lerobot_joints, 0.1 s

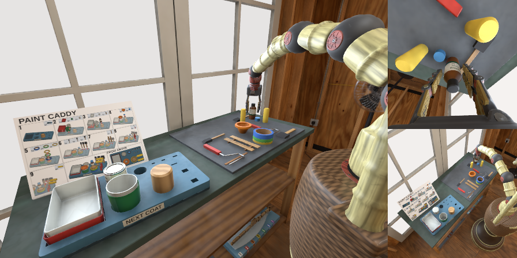R joints 11 59 13 44 -9 51 31, 889 -206 924, 21 -16 -96, 62 79 0, 58. Torso joints 265. Base. Camera -153 516 1278, 89 -24 -38, -27 -96 -4
{"j1.pos": 11.5, "j2.pos": 59.4, "j3.pos": 12.6, "j4.pos": 43.5, "j5.pos": -8.7, "j6.pos": 50.5, "j7.pos": 31.3, "grip.pos": 44, "t1.pos": 265.0, "forward.pos": 0.0, "left.pos": 0.0, "turn_left.pos": 0.0}

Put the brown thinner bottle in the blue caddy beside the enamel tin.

{"j1.pos": 11.6, "j2.pos": 59.3, "j3.pos": 12.7, "j4.pos": 43.6, "j5.pos": -8.0, "j6.pos": 50.4, "j7.pos": 30.8, "grip.pos": 30, "t1.pos": 265.0, "forward.pos": 0.0, "left.pos": 0.0, "turn_left.pos": 0.0}
